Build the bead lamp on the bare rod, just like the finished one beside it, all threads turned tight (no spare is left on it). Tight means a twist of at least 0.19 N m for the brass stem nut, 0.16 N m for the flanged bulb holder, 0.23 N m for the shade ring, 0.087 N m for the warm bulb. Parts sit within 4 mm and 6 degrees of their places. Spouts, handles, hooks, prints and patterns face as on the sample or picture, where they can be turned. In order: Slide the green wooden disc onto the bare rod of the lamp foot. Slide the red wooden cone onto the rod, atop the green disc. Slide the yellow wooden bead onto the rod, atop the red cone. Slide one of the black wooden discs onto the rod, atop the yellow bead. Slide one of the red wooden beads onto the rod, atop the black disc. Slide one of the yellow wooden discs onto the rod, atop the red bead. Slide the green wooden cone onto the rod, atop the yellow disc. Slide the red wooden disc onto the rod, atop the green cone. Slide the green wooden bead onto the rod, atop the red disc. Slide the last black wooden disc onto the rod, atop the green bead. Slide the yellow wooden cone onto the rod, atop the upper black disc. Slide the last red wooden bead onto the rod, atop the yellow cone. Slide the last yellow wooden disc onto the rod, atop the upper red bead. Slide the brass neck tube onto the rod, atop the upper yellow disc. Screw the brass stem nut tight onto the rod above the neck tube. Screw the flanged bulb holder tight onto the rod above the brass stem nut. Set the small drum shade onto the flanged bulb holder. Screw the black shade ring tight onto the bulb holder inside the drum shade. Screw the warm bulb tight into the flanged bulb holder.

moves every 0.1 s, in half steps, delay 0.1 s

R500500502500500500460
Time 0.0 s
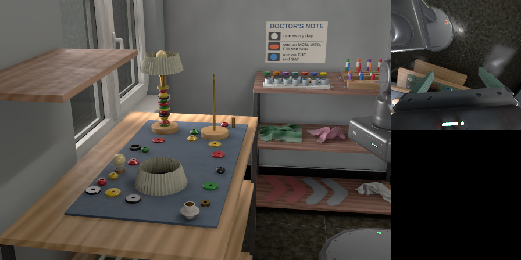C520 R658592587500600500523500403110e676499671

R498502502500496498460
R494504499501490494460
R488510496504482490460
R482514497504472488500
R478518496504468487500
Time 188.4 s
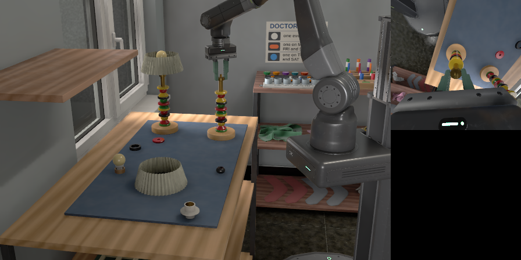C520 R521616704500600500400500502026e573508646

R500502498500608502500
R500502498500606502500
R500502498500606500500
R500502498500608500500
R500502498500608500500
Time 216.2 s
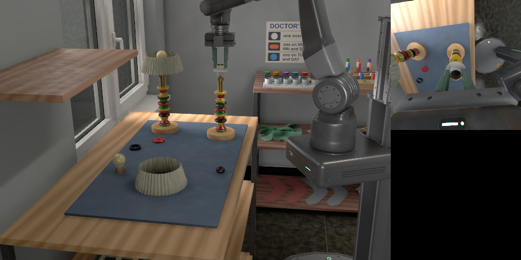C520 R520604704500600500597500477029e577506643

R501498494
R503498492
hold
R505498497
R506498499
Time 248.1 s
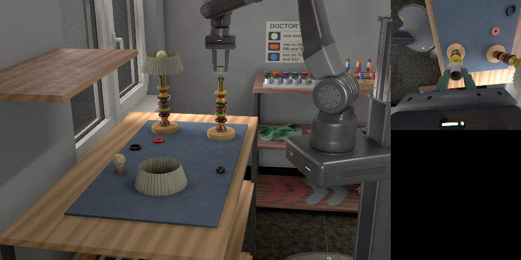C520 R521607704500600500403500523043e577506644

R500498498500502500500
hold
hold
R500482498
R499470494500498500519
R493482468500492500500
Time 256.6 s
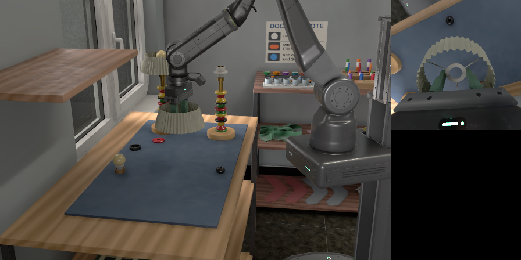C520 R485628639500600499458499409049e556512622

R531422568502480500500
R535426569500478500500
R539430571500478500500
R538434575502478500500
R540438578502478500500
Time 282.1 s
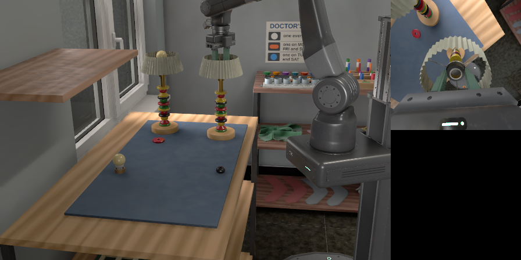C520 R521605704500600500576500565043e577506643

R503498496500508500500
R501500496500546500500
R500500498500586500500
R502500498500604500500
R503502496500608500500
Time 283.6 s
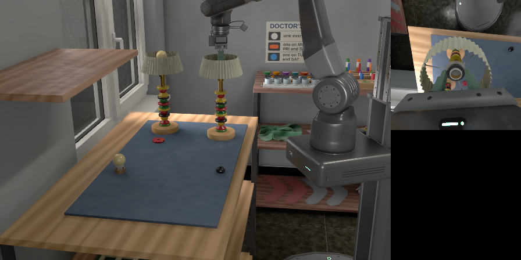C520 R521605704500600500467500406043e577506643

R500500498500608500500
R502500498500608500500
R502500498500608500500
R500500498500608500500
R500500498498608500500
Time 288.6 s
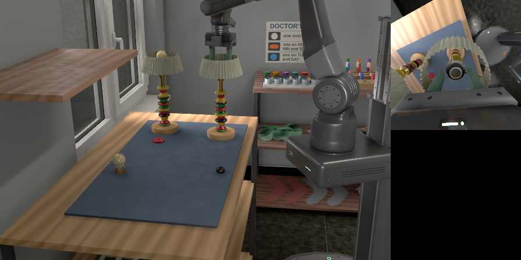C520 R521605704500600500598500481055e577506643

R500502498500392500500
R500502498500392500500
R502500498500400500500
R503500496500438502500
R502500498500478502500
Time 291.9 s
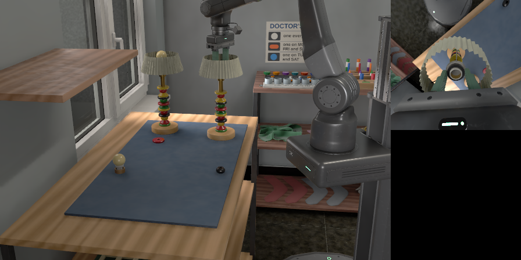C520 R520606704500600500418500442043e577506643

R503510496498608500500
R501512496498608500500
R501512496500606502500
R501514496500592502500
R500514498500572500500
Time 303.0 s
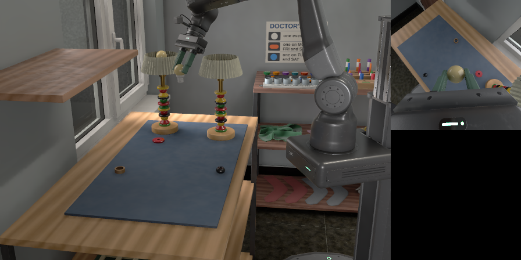C520 R487593671461584463431500573040e577505639

R566442566500482498500
R567450570500482500500
R571460575500482500500
R572472577500484500500
R574486577500486500500
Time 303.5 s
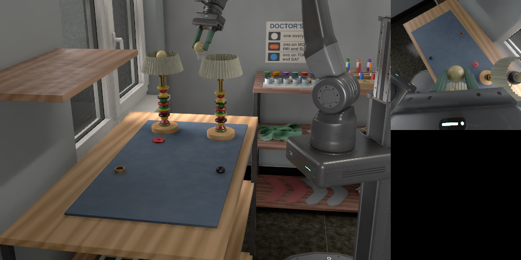C520 R506580691467584458420500561040e582505646

R574496577500486498500
R567506570500488498500
R559514561500492500500
R544514542500496500500
R526508525502496498500
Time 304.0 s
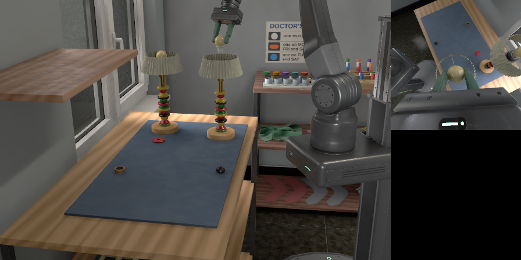C520 R523582709472584454415500553040e582508656

R510504510
R502502500500500500500
R500500498
hold
hold
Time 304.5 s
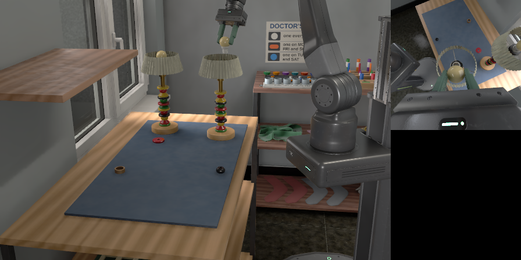C520 R525583711472585454415500552040e582509657

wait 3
R501498496
hold
R501500496
hold
hold
R491506482
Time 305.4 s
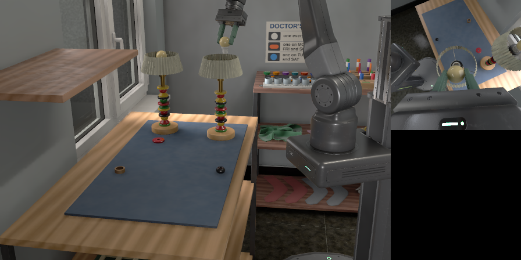C520 R524583711472585454415500552040e582509657

R481518466
R478534462
R483548469
R491540482
R497526493
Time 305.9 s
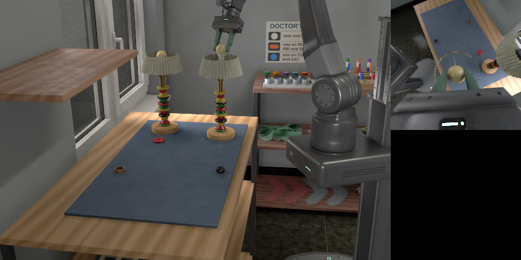C520 R520591703472585454415500552040e580508655

R500520498
R500518498
R502516498
R502514498
R500508498
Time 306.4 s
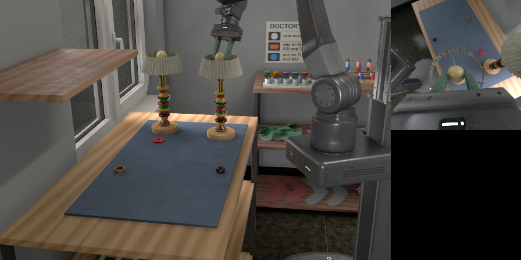C520 R520597703472585454415500552040e579509656

hold
hold
R500504498500510498500
R502502498500520498500
R502504498500522500500
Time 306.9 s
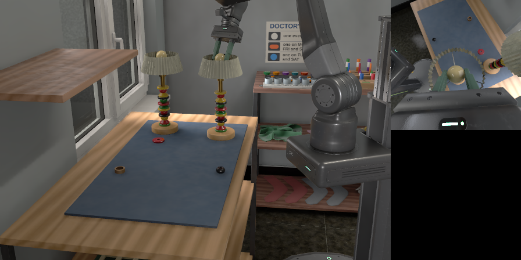C520 R520597703470585456417500556040e580508655

R500504498500524498500
R500504498500528498500
R500506498500530498500
R500506498500532498500
R500508498500534498500
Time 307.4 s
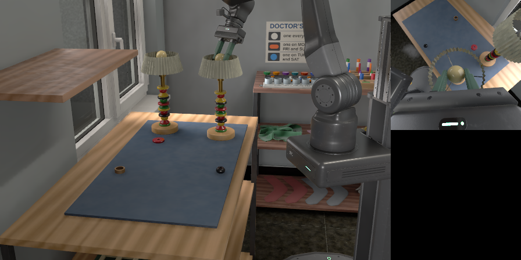C520 R520597703460585465434500575040e585506650

R500508498500534498500
R500508498498532498500
R500508498498532498500
R500508498500534498500
R501508496500534498500
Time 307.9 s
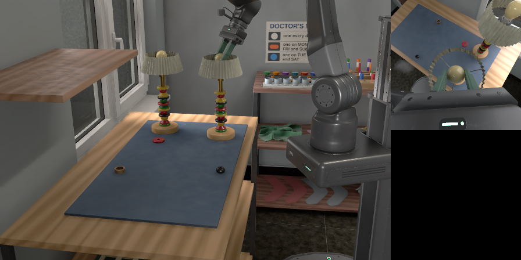C520 R519597704450584479461500592040e590503643

R500508498498532498500
R500508498498532498500
R500506498500534498500
R500506498500534498500
R500506498498532498500
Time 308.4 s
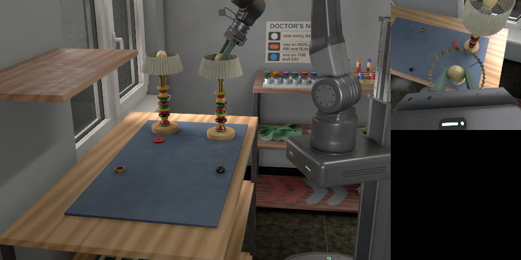C520 R519597704447585497493499600040e594501637

R500506498498522500500
hold
hold
R500502498
R500498498498504498515
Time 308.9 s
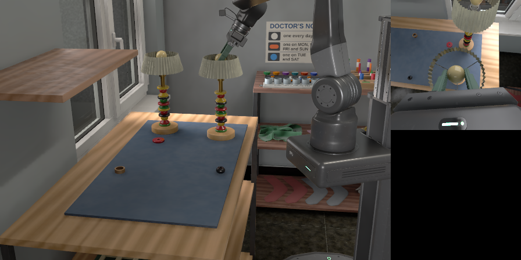C520 R519598704446584501501500600040e595501635

hold
hold
hold
hold
hold
R500480498
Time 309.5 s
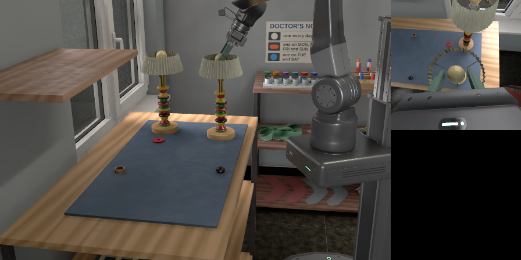C520 R519597704447585501503500600055e595501635

R501462496
R497454491500498500500
R488452486500494500525
R467458466500488500500
R446466446500482500500
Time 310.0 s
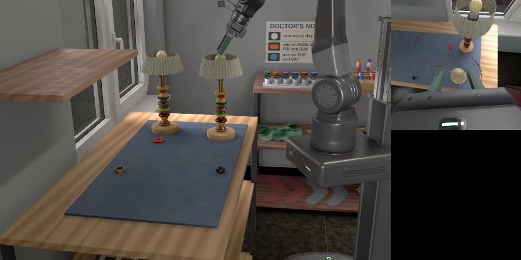C520 R517587702447585499500501600055e598500631

R434474432500478500500
R433478428500478500500
R443486431500480502500
R453494441500482502500
R469498458500488500500
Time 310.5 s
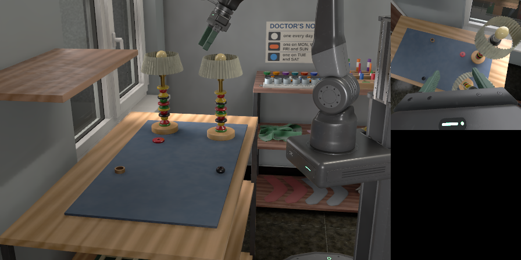C520 R501581684448585490480500598080e595500630

R480496474500494500500
R492496488
hold
R502500498
hold
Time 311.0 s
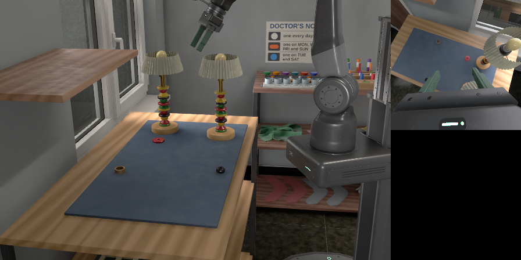C520 R497581679449585487476500597080e594500630

hold
hold
hold
hold
hold
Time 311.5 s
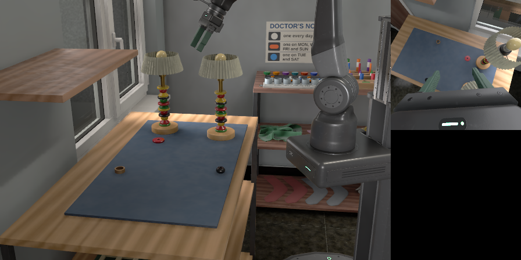C520 R497581679449585487476500597080e594500630

hold
hold
hold
hold
hold
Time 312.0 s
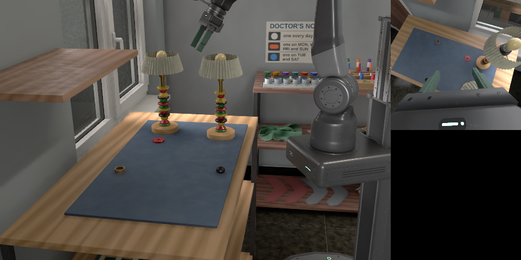C520 R497581679449585487476500597080e594500630

done
